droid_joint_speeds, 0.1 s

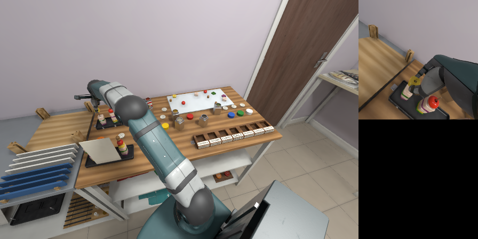R joints -3 47 60 32 28, 817 69 993, 10 28 -95, 95 -32 1, 14, tips 15 25 124, 15 65 126, 6 45 63. Torso joints 565. Base. Head -42 44. Camera 1 118 1521, 54 -48 -69, -67 -74 0

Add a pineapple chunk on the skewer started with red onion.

[0.01, -0.03, 0.39, -0.50, 0.44, 1.00, 0.000, 0.000, 0.000, 0.000, 0.000, 0.000, 0.000, 0.000, 0.000, 0.000, 0.000, 0.000, 0.00, 0.00, 0.00]
